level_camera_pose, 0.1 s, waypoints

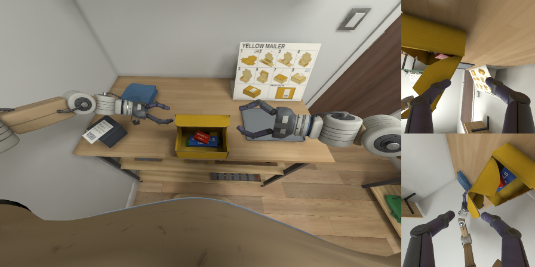R 141 354 285, -83 36 43, -1 76 -65, 50, tips 0 -34 146, 0 33 147. L -145 462 398, 87 46 21, -29 11 95, 67, tips 0 42 146, 0 -41 146. Base. Head 5 57. Camera 600, 0 84 54, 100 0 0
R535589321417536543499576435050t500500500i500500500 L464615349587546521471511595067t500500500i500500500 B500500500 E500500

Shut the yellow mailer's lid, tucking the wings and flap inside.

R535589321417535543499576436050i500501500 L465616351587547516467530589066i500500501
